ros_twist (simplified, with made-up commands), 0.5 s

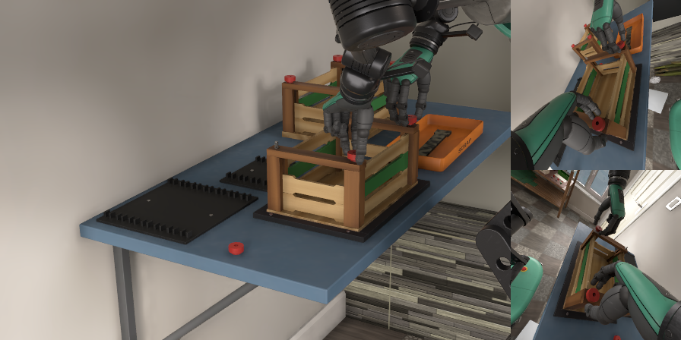R 352 -128 159, -1 -1 -100, 28 96 -1, 36, tips 15 21 124, 24 72 125, 7 72 125, -10 40 66, -21 39 60. L 352 123 159, 0 1 -100, -67 74 0, 36, tips 15 -21 124, 24 -72 126, 6 -73 125, -10 -40 66, -22 -39 59. Base. Camera -284 1435 667, 51 -79 -35, -84 -54 -3

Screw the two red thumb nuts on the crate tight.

right_twist: {linear: {x: -0.001, y: -0.001, z: 0.001}, angular: {x: 0.01, y: 0.01, z: 1.66}}
right_gripper: {position: 0.036}
right_thumb: {thumb_x: 0.000, thumb_y: 0.000, thumb_z: 0.000}
right_index: {index_x: 0.000, index_y: 0.000, index_z: 0.000}
right_middle: {middle_x: 0.000, middle_y: 0.000, middle_z: 0.000}
right_ring: {ring_x: 0.000, ring_y: 0.000, ring_z: 0.000}
right_little: {little_x: 0.000, little_y: 0.000, little_z: 0.000}
left_twist: {linear: {x: 0.001, y: 0.001, z: -0.001}, angular: {x: -0.03, y: -0.01, z: 1.64}}
left_gripper: {position: 0.037}
left_thumb: {thumb_x: 0.000, thumb_y: 0.000, thumb_z: 0.000}
left_index: {index_x: 0.000, index_y: 0.000, index_z: 0.000}
left_middle: {middle_x: 0.000, middle_y: 0.000, middle_z: 0.000}
left_ring: {ring_x: 0.000, ring_y: 0.000, ring_z: 0.000}
left_little: {little_x: 0.000, little_y: 0.000, little_z: 0.000}
cmd_vel: {linear: {x: 0.000, y: 0.000}, angular: {z: 0.000}}
